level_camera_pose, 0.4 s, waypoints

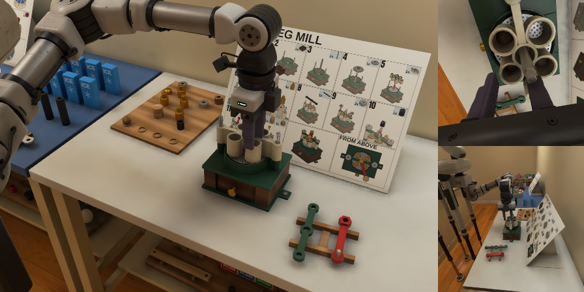R 62 500 696, 0 100 0, 48 0 88, 35. Base. Camera 645, -1 60 80, 100 1 0
R516625424500600500548500588035 B500500500

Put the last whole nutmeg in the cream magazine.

R514610426
